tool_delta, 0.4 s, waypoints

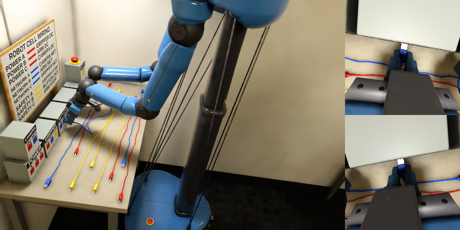R -375 832 1151, -40 92 2, 5 0 100, 15. L -381 831 1008, -40 91 2, 5 0 100, 15. Base. Camera 1711, 9 58 81, 99 -15 0

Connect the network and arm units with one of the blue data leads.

R519500507500500500485 L519500506500500500485 B499500500
